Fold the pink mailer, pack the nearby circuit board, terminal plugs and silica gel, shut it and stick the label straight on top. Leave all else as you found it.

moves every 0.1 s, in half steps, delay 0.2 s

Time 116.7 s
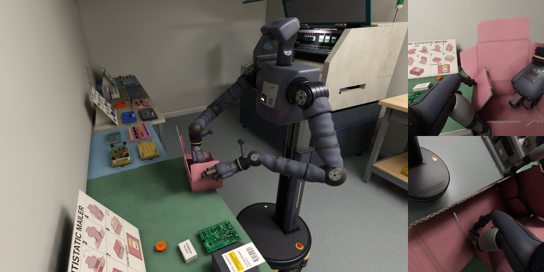C527 R482683511463589526548542423016t524545622i522561622m502590618r490540567l479539561e511631589 L505667469446575538581533549096t515512623i523401626m507393625r490459566l479461559e624643429

Lt501496500i500502500
Li500502501
Li500503501
Li500504501
hold
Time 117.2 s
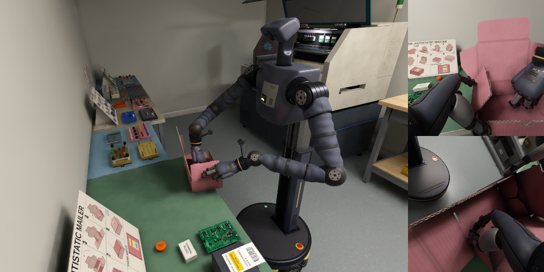C527 R482683511463589526548542423016t524545622i522561622m502590618r490540567l479539561e511631589 L505667469446575538581533549096t515511622i523401626m507393625r490459566l479461559e624643429

hold
Li500503501
hold
Li500504501
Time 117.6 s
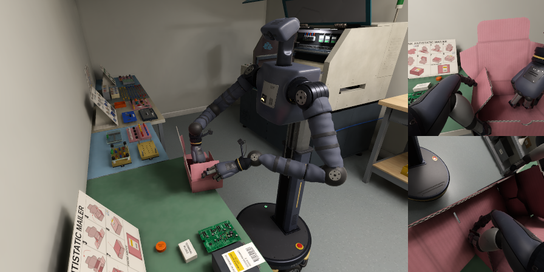C527 R482683511463589526548542423016t524545622i522561622m502590618r490540567l479539561e511631589 L505667469446575538581533549096t516511622i523402626m507393625r490459566l479461559e624643429

hold
hold
Lt500497501i501502500
hold
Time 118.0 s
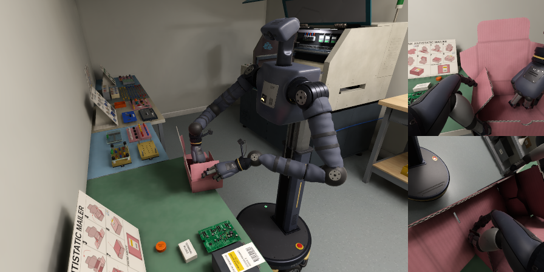C527 R482683511463589526548542423016t524545622i522561622m502590618r490540567l479539561e511631589 L505667469446575538581533549096t515511622i523403626m507393625r490459566l479461559e624643429

hold
hold
hold
Li500502501
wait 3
Li499501500
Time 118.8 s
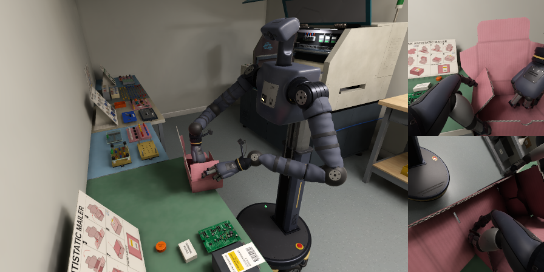C527 R482683511463589526548542423016t524545622i522561622m502590618r490540567l479539561e511631589 L505667469446575538581532549096t515511623i523403627m507393625r490459566l479461559e624643429

hold
Li500500499
hold
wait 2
Li500501501
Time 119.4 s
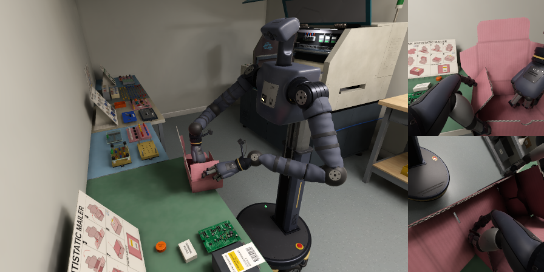C527 R482683511463589526548542423016t524545622i522561622m502590618r490540567l479539561e511631589 L505667469446575539581532549096t515511623i523403626m507393625r490459566l479461559e624643429

Li500502501
Li500503501
Li500504501
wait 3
Li500502500
hold
Li500501500
hold
hold
L494502502500506500500
L491500505498516501500
L488500508498524501500i500502500
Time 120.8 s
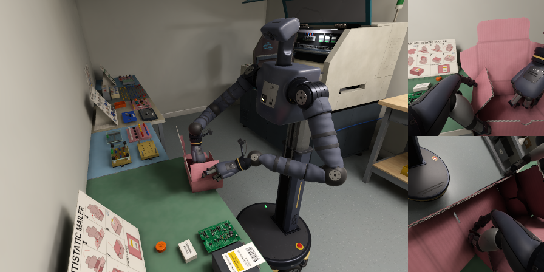C527 R482683511463589526548542423016t524545622i522561622m501590618r490540567l479539561e511631589 L505667470447575539581532549096t515511623i523403626m507393625r490459566l479461559e623642428

L487502511497530499500
L487502511496530495500
L486504509494526489500t501498500i501502501
L486506509486516483500
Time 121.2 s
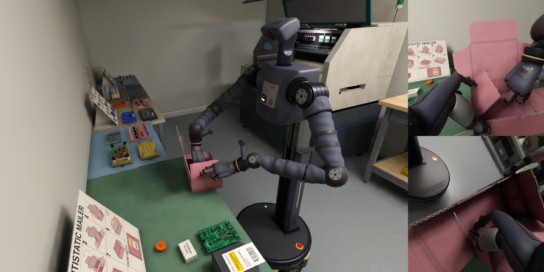C527 R482683511463589526548542423016t524545622i522561622m502590618r490540567l479539561e511631589 L504667472455576547589533532096t515511623i522404626m507393625r490459566l479461559e616634417

L488506508479508480500i501503501e444472476
L490508507474504479500
L492510507472502478500i501501500m500501501
L492510509470502478500m499502501
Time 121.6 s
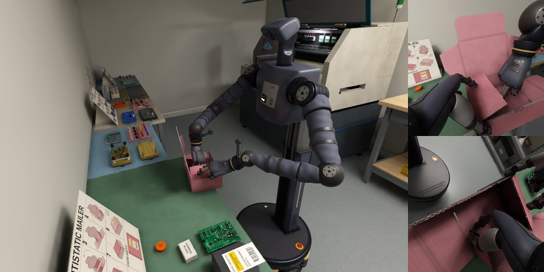C527 R482683511463589526548542423016t524545622i522561622m501591618r490540567l479539561e511631589 L503668473469586541595525520096t516511622i523406627m507392624r490459566l479461559e605628412

L493514511469502481500i500499500m499502502
L492516513467504483500t499497501m499503502
L492516515469504483500i500495499
L492518515476508478500i500491498m500505502
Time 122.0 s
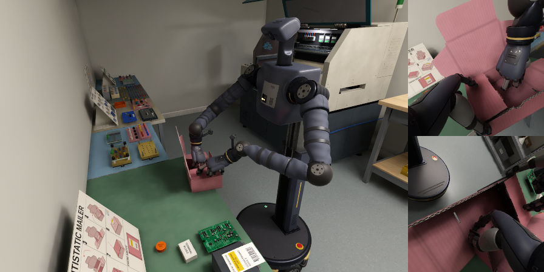C527 R482683511463589526547542423016t524545622i522561622m501591618r490540567l479539561e511631589 L502668474479596520597518515096t516511622i524405627m506391624r490459566l479461559e595630414

L492522515484510476500i500490497
L493526511492508475500i500492498m502507503
L496530506501508477500i500497499m503508503
L497532503504506480500m503510504
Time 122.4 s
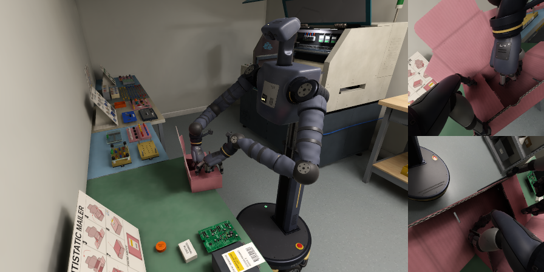C527 R482683511463589526547542423016t524545622i522561622m501591618r490540567l479539561e511631589 L501668476488599504599512508096t514512622i523396625m503389624r490459566l479461559e586629417

Lm504512504
Lm504514504
Lm503515504
Lt502496501m502517505
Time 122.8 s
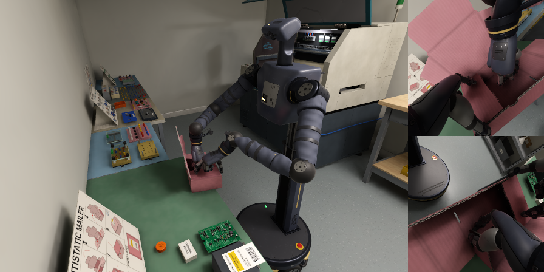C527 R482683511462589526547542423016t524545622i522561622m501591618r490540567l479539561e511631589 L501668477490599504599509505096t514512622i523394624m506387623r490459566l479461559e585629417

Lm500518505
Lm499519505
Lm498520505
hold
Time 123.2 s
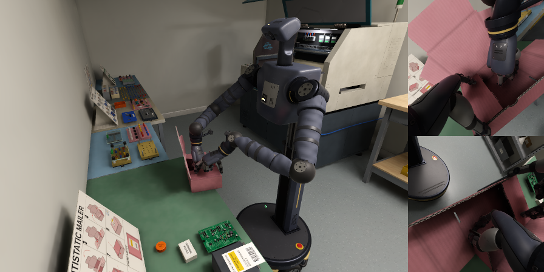C527 R483683511463589526547542423016t524545622i522561622m501591618r490540567l479539561e511631589 L501669477491600504600509505096t514512622i523394624m509390625r490459566l479461559e585629417

hold
Lm498505500
Lm497503500
Lm497501499
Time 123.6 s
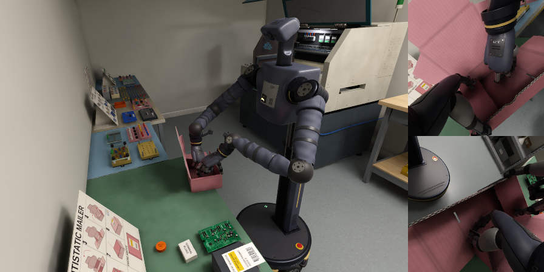C527 R482683511463589526548542423016t524545622i522561622m501591618r490540567l479539561e511631589 L501671477496600505600504504096t516511623i523394624m508402628r490459566l479461559e584629418

Lm497499499
Lm497498499
Lm497497499
Lt500497500m497496499
Lm497495499
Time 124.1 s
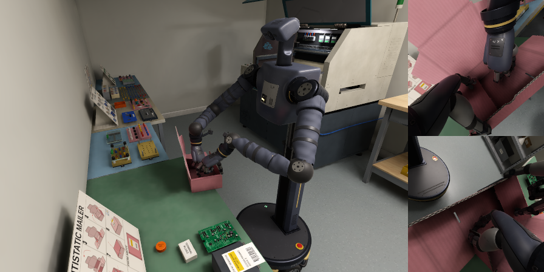C527 R482683511463589526548542423016t524545622i522561622m501591618r490540567l479539561e511631589 L502671477497600506600503504096t516510623i523394624m507400626r490459566l479461559e584629418

Lt500498500m498495499
Lm498495499
Lm498495500
Lm499496500
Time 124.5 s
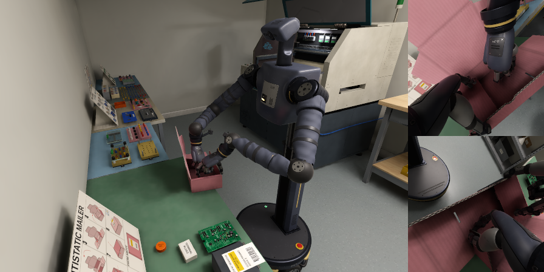C527 R482683511463589526548542423016t524545622i522561622m501590618r490540567l479539561e511631589 L502671477497600506600503504096t516510623i523394624m506396625r490459566l479461559e584629418

Lm499497500
hold
Lt499498500
hold
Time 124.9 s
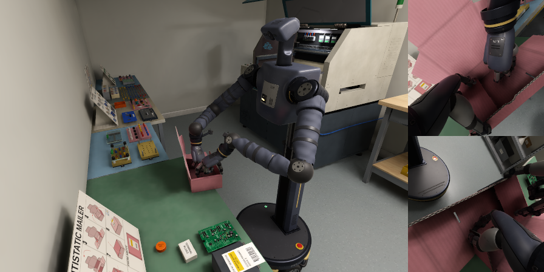C527 R482683511463589526548542423016t524545622i522561622m501590618r490540567l479539561e511631589 L502671477497600506600503505096t516510622i523394624m506392625r490459566l479461559e584629418

Lm500499500
hold
Lm500500501
hold
Lm499501500
Lm499502500
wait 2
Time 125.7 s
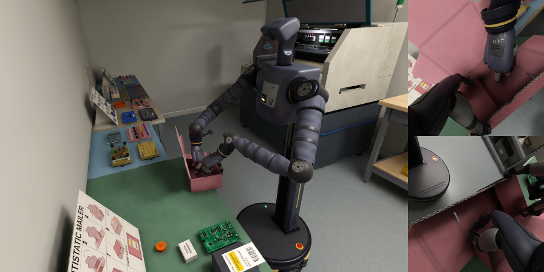C527 R482683511463589526548542423016t524545622i522561622m501590618r490540567l479539561e511631589 L502671477497600506600503505096t516510622i523394624m506392625r490459566l479461559e584629418

hold
Lm499503501
hold
hold
Lm499504501
hold
hold
hold
Lm499505500
hold
Lm499505501
hold
Lt499498500
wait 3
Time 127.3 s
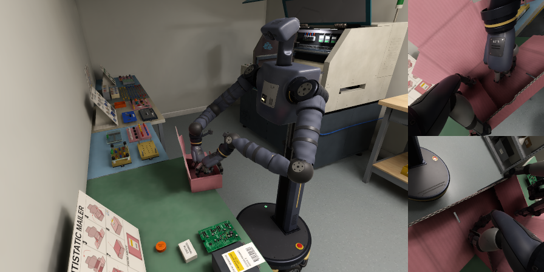C527 R482683511463589526548542423016t524545622i522561622m501590618r490540567l479539561e511631589 L502671477497600505600503505096t516510622i523394624m506394625r490459566l479461559e584629418

Lt498497501
hold
Lm499503501
hold
hold
hold
hold
Lm499503500
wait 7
Lm499502501
hold
hold
hold
Lt499497500
hold
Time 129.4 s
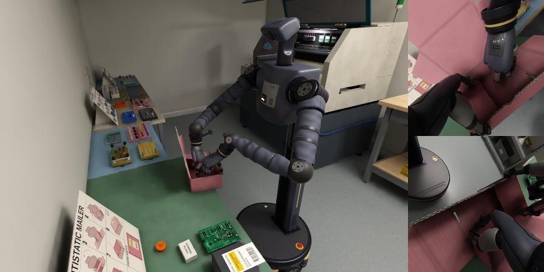C527 R482683511463589526548542423016t524545622i522561622m501590618r490540567l479539561e511631589 L502671477497600505600503505096t515510622i523394624m506394626r490459566l479461559e584629418

hold
hold
hold
hold
hold
hold
hold
hold
Lm499502500
hold
hold
hold
hold
hold
Lm499503500
hold
hold
hold
Lm499503501
hold
hold
hold
hold
Lm500503501
hold
hold
Lm499503501
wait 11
Lt498498501
hold
hold
hold
Lm499502500
hold
hold
hold
Lm498502501
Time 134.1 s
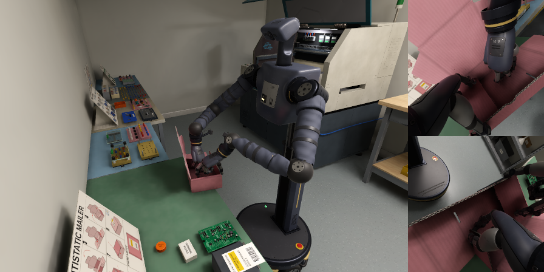C527 R482683511463589526548542423016t524545622i522561622m501590618r490540567l479539561e511631589 L502671477497600505600503505096t515511622i523394624m506394625r490459566l479461559e584629418

hold
Lt499497500
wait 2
Lm499501500
hold
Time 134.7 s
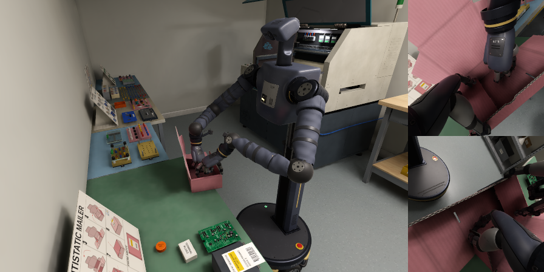C527 R482683511463589526548542423016t524545622i522561622m501590618r490540567l479539561e511631589 L502671477497600506600503505096t515510622i523394624m506394625r490459566l479461559e584629418

hold
Lt500498500
hold
hold
hold
Lt499498501m500502500
hold
hold
hold
Lm499501501
hold
hold
hold
hold
hold
Lm498501500
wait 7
Lt500497500
hold
L501504496497504499500
L506504494496512499500e504486486
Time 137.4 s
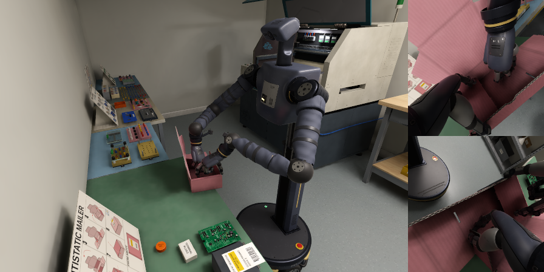C527 R482683511463589526548542423016t524545622i522561622m501590618r490540567l479539561e511631589 L502671477497600505600503505096t515510622i523394624m506394625r490459566l479461559e584629418

L513506489494522500500e512478477
L519506488492530501500e517474474
L518506486494534500500t499500501
L516504484496538499500m500504501
